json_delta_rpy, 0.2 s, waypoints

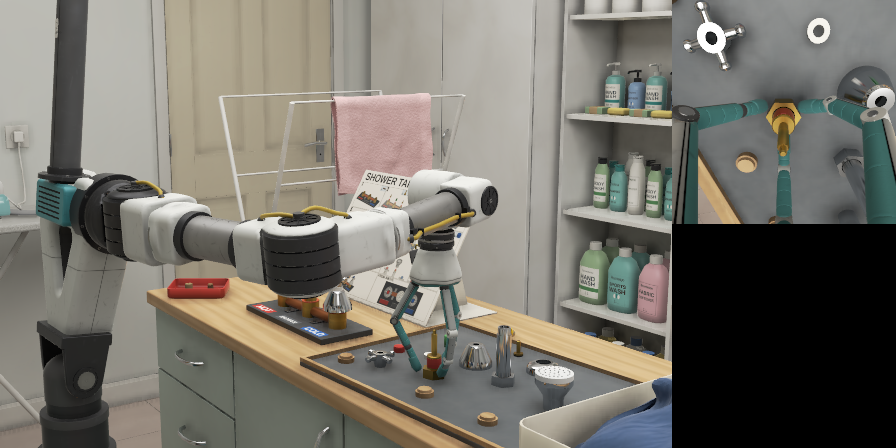R 450 -481 907, 0 0 -100, 69 -73 0, 38, tips 0 -28 198, 22 12 198, -21 12 198. Base. Camera -575 -1607 1430, 58 79 -18, 81 -59 -1

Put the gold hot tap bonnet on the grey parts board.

{"arm": {"position": {"x": 0.1, "y": 0.8, "z": 40.4}, "rotation": {"roll": 0.1, "pitch": 0.0, "yaw": 0.1}, "grip": 0.11, "thumb": {"thumb_x": 0.0, "thumb_y": -2.0, "thumb_z": 1.0}, "index": {"index_x": 4.0, "index_y": 3.0, "index_z": 1.0}, "middle": {"middle_x": -5.0, "middle_y": 3.0, "middle_z": 1.0}}, "base": {"forward": 0.1, "left": 0.1, "turn_left": 0.0}}
